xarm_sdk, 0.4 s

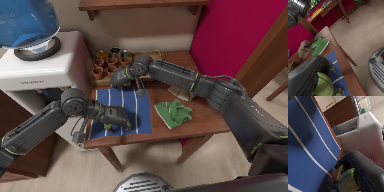R 568 39 24, 43 -1 -90, 1 100 -1, 25, tips 15 19 124, 15 75 125, 6 44 75, -10 40 66, -22 39 60. L 335 54 18, -1 -1 -100, 1 100 -1, 25, tips 15 -19 124, 15 -75 125, 6 -43 74, -10 -40 66, -21 -39 60. Base. Head -8 52. Camera 97 -10 535, 61 -9 -79, -14 -99 0
right.set_servo_cartesian([567.8, 39.4, 23.5, -179.7, 25.5, 179.5])
right.set_gripper_position(220)
right.move_thumb(15.3, 19.2, 124.3)
right.move_index(15.3, 74.7, 125.4)
right.move_middle(6.2, 43.6, 74.6)
right.move_ring(-10.0, 40.1, 66.4)
right.move_little(-21.5, 39.0, 59.9)
left.set_servo_cartesian([334.9, 54.4, 18.5, -179.7, -0.6, 179.6])
left.set_gripper_position(220)
left.move_thumb(14.7, -19.1, 124.3)
left.move_index(14.9, -74.6, 125.4)
left.move_middle(6.1, -43.4, 74.2)
left.move_ring(-9.9, -40.1, 66.2)
left.move_little(-21.4, -39.2, 59.5)
base.move(0.0, 0.0, 0.0)
head.move(-8.0, 52.0)

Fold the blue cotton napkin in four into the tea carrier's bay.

right.set_servo_cartesian([570.5, 39.2, 18.8, -179.6, 25.5, 179.5])
right.move_thumb(15.3, 19.3, 124.3)
right.move_index(15.3, 74.8, 125.4)
right.move_middle(6.1, 43.6, 75.0)
right.move_ring(-9.6, 40.8, 65.8)
right.move_little(-21.3, 39.7, 59.3)
left.set_servo_cartesian([334.6, 54.2, 13.2, -179.7, -0.6, 179.6])
left.set_gripper_position(219)
left.move_thumb(14.7, -18.9, 124.7)
left.move_index(15.0, -74.8, 125.9)
left.move_middle(6.1, -43.4, 74.4)
left.move_ring(-10.0, -40.2, 66.4)
left.move_little(-20.6, -39.4, 59.5)
base.move(0.0, -0.1, 0.0)
head.move(-8.1, 52.0)
